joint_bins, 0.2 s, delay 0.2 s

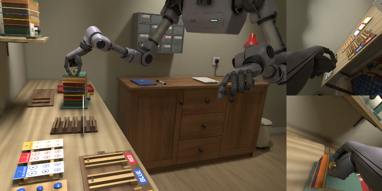R joints 24 12 87 -15 -84 45, 572 -431 191, 1 0 -100, 65 -76 0, 23, tips 15 27 125, 22 64 125, 5 65 126, -11 40 66, -27 38 59. L joints -15 27 124 2 -48 3, 472 387 220, 43 30 -85, -90 25 -36, 0, tips 32 -78 94, 26 -110 121, 5 -40 64, -11 -38 59, -27 -36 54. Torso joints 614. Base. Camera 1122 654 396, -68 -69 -26, -72 69 5

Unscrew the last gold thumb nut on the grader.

128 128 128 128 128 128 13 129 134 125 127 125 127 128 125 127 128 128 127 128 128 128 128 128 128 128 128 128 0 128 128 128 128 128 128 128 128 128 128 128 128 128 128 128 128 128 128 128
